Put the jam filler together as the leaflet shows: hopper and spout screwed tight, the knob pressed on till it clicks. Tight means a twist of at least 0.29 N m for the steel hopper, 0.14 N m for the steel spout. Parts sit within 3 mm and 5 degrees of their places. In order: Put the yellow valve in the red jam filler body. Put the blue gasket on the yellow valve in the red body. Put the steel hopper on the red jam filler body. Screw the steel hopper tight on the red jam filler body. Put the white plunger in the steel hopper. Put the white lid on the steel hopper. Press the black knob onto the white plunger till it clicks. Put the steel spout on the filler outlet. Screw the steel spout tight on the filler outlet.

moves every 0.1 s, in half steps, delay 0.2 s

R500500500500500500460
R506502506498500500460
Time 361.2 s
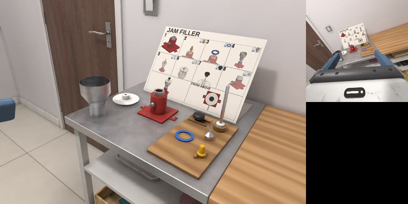C527 R458529308561519577574522436110e396438302

R517508511496500502460
R536518526492500506500
R558528539485502511460
R575538552479502515460
R584542559477502517460
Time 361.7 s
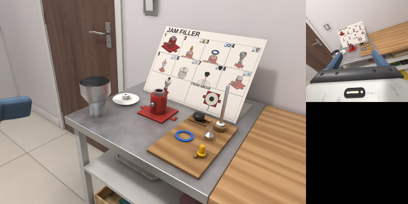C527 R465532312560526576573522435083e398438305

R588546559475504517460
R590546559475504517467
R588548559475504517500
R587548557475504517500
R587550557475504517500
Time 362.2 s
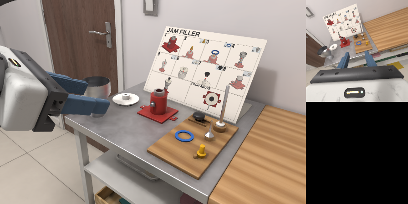C527 R486543328556549567569518430038e406438312

R587548557475502517500
R587550557475502517500
R587550555475504515500
R585552557475504515500
R585554555475502517500
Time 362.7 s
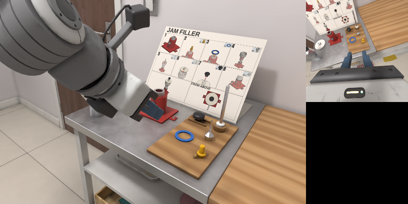C527 R508556343548570553565513425032e421443319

R585556555475502517500
R585558553475504515500
R579562551475504515500
R575566548475502515500
R564570538477502515500
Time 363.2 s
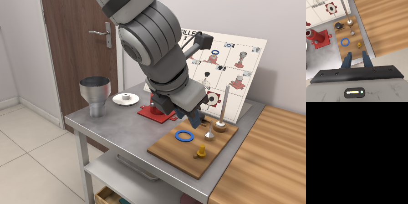C527 R529570357537586536562506422032e441454329

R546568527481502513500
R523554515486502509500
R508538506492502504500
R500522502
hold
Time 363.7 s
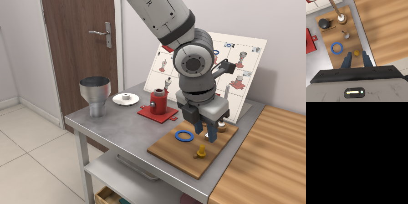C527 R539585363529593522561500420032e454468337

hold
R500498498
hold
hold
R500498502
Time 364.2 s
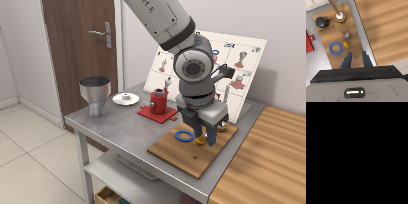C527 R539586363529593522560500420032e455468338

R501496510
R503494520500496500500
R506492538500494500500
R509490552500492500500
R507492556500492500500
R507494548500492498500
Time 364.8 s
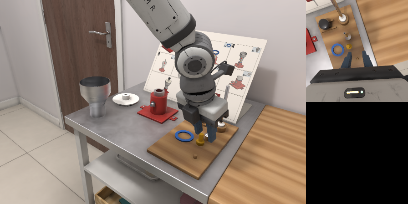C527 R539585369528593523562500422032e455469341

R504502530
R501508516500496500500
R500508506
hold
hold
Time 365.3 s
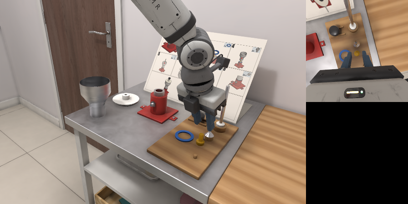C527 R540585377527593524566500425032e456471344

hold
hold
R498504500
R498510500
R498520500
R500526500
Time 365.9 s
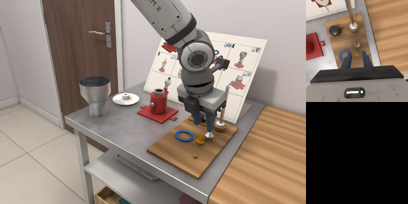C527 R540586378527593524566500425032e456471344

R498528500
R498524500
R498516500
R500508500
R500504500
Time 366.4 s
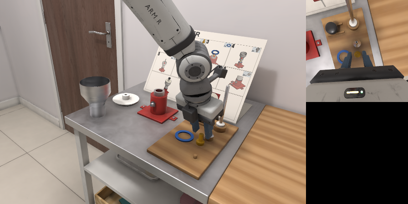C527 R540592378527593524566500425032e459474345

hold
R500500500502500500468
hold
hold
hold
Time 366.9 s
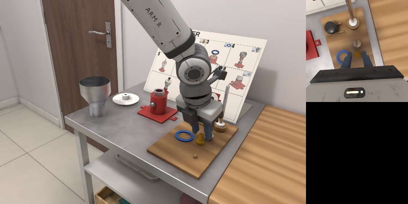C527 R540593378527593525566500425031e459475345

hold
hold
hold
hold
R500488500
R498474500
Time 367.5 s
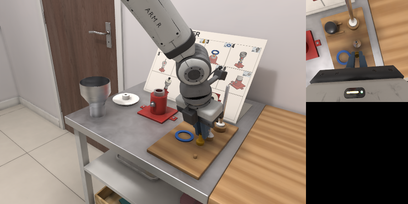C527 R540593378527593525566500425012e459475345

R493456510500496500500
R485444525500492500500
R473438550500488500500
R462436568500484500500
R453440583500484500500
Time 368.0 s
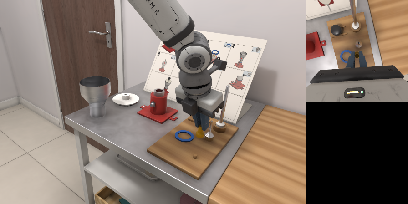C527 R538584381527593526569500428012e453469346

R451446587500484500500
R449454591500484500500
R447458593502482500500
R445464593502482502500
R447470593500484502500
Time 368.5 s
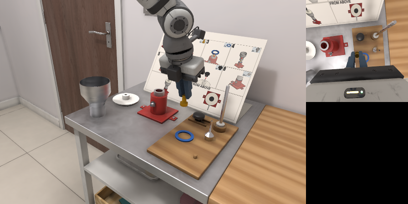C527 R526570402523593529578500438012e443462354

R453480587500486500500
R458492577500488500500
R469508554500490500500
R480522533500492500500
R491526517502494500500
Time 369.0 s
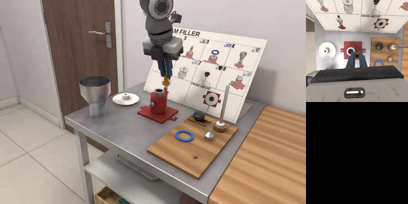C527 R514565423519593531586500449012e438461362

R496522506
R500512500
R500506498
R500502498
hold
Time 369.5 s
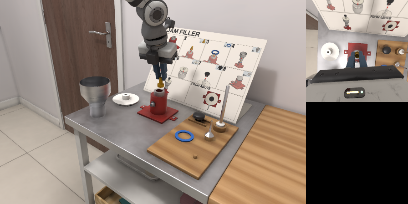C527 R512570427518593533587500451012e439463363

hold
hold
R498502500
R498506500
R496508500
R496510500
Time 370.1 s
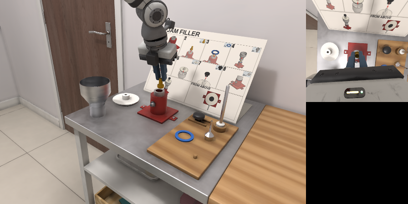C527 R512571426518593533587500451012e439463364

R494510500
R496510500
R498510500
R500512500
R500512500
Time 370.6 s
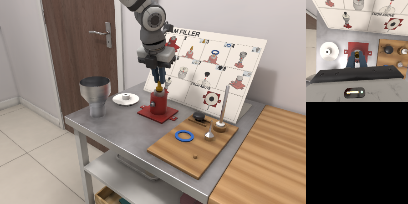C527 R511573427518593533587500451012e439464364

R500510500
R500510500
R500512500
R500512500
R500512500
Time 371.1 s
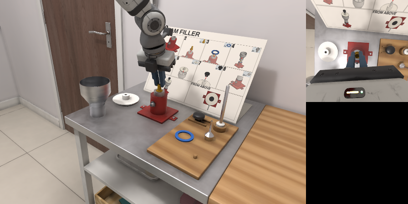C527 R511576427518593533587500451012e440465365

R500512498
R500512498
R500508500
hold
hold
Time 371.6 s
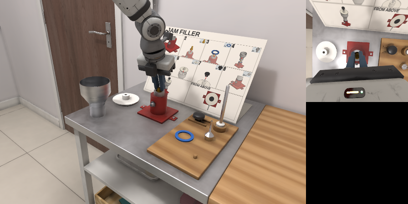C527 R511579426518593533587500451012e442467366

R498502500500500500515
R498502500500500500514
hold
hold
hold
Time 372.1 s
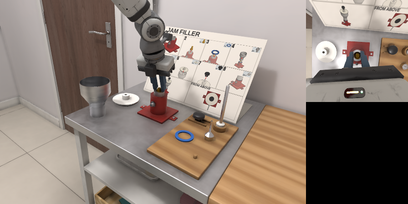C527 R511580427518593533587500451027e442467366

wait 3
R500488500
R502476498
R506468492500502500500
R509474481500504500540
R520486459500508502540
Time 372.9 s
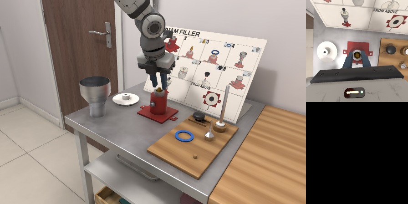C527 R511576426518593533587500451026e440465365

R530500434500512500540
R541514413500514500540
R545524405498514500540
R544532403498516500540
R545538407498516500538
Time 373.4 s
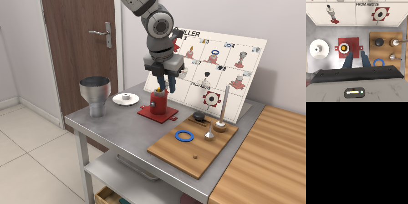C527 R520577409521593531582501443031e444464357

R541544411500516500500
R537552420500514500500
R529556440498514500500
R518552461498510500500
R509540483498506498500
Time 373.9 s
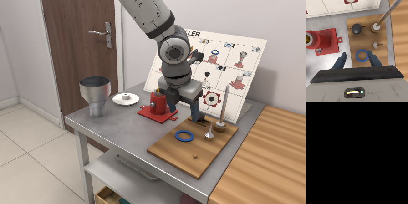C527 R530588389524593527574501433069e453469350

R502528494500504498500
R500514500
hold
hold
hold
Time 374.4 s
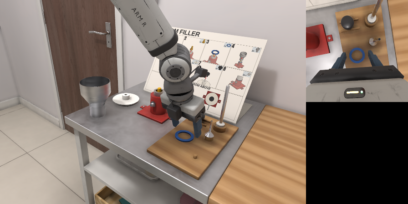C527 R531595386526593526572500430069e456473350

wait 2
R498502500
R496506500
R496510500
R498512500
R498512500500500502500
R498512500
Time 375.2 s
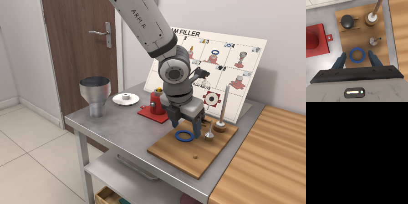C527 R530596386526593526571500430069e456474350

R500510500
R500508500
R500506500
hold
R500504500
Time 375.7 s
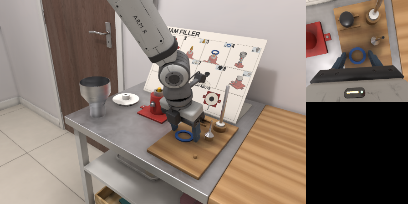C527 R530599386525593526571500430069e457475350

R500504500500500500477
R500500500
hold
hold
hold
hold
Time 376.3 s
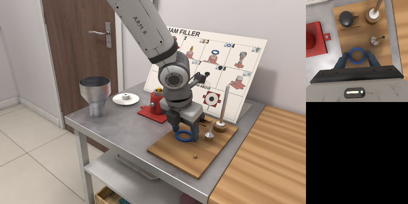C527 R530599386525593526571500430054e457475350

hold
R500488500
R498472502500498500490
R493448512500494500500
R486432527500490500500
R477426549500488500500
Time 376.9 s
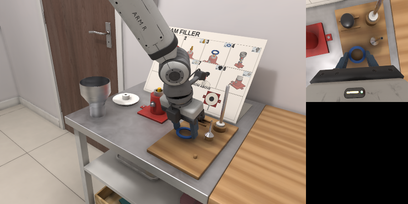C527 R530594387525593526573500431053e455472350

R470430568500486500500
R463438582502484500500
R459446589502484500500
R457456593500484500500
R457464595500486500500
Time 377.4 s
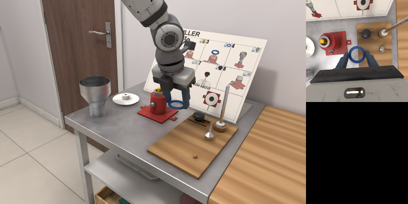C527 R522578404521593530581500441053e445464355

R459478589500486502500
R464488576500488502500
R475502556500490500500
R484512537500494500500
R493518516500496500500
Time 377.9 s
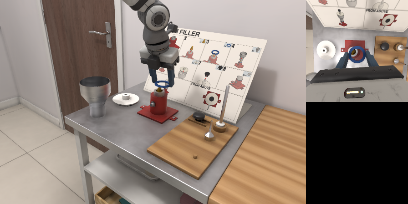C527 R512573424518593531587500450053e440464363

R498518504
R498514500
hold
hold
hold
